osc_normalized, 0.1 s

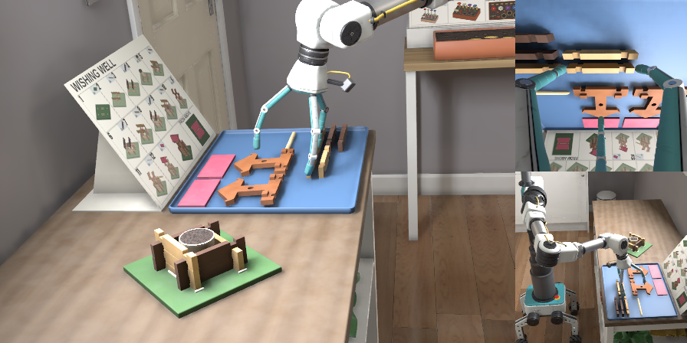R 543 -438 837, 25 -1 -97, 50 86 13, 148, tips 0 -80 199, 70 40 200, -70 40 200. Base. Camera 315 948 1383, 20 -90 -38, -98 -18 -10

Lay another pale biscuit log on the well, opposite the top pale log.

[0.003, -0.002, -0.001, 0.000, 0.000, 0.000, -0.69, 0.000, 0.010, 0.000, -0.008, -0.004, 0.002, 0.000, 0.000, 0.000, 0.000, 0.000, 0.000]
